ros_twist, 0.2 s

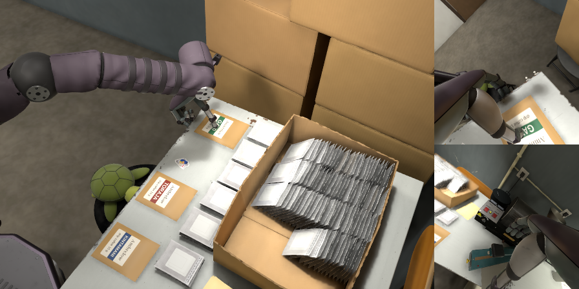R 486 53 360, 0 0 -100, 100 0 0, 114, tips 15 -24 137, 21 109 141, 4 109 141, -13 110 136, -28 111 118. L 476 723 -5, 42 0 -91, 91 0 42, 77, tips 15 4 140, 24 -88 140, 7 -88 140, -9 -32 70, -22 -32 62. Camera 924 38 951, -31 53 -79, 87 49 -1

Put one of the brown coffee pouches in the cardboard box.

right_twist: {linear: {x: 0.000, y: 0.000, z: 0.000}, angular: {x: 0.00, y: 0.00, z: 0.00}}
right_gripper: {position: 0.114}
right_thumb: {thumb_x: 0.000, thumb_y: 0.000, thumb_z: 0.000}
right_index: {index_x: 0.000, index_y: 0.000, index_z: 0.000}
right_middle: {middle_x: 0.000, middle_y: 0.000, middle_z: 0.000}
right_ring: {ring_x: 0.000, ring_y: 0.000, ring_z: 0.000}
right_little: {little_x: 0.000, little_y: 0.000, little_z: 0.000}
left_twist: {linear: {x: -0.078, y: -0.001, z: -0.007}, angular: {x: 0.03, y: 0.01, z: 0.00}}
left_gripper: {position: 0.076}
left_thumb: {thumb_x: 0.000, thumb_y: 0.000, thumb_z: 0.000}
left_index: {index_x: 0.000, index_y: 0.006, index_z: 0.000}
left_middle: {middle_x: 0.000, middle_y: 0.000, middle_z: 0.000}
left_ring: {ring_x: 0.000, ring_y: 0.000, ring_z: 0.000}
left_little: {little_x: 0.000, little_y: 0.000, little_z: 0.000}
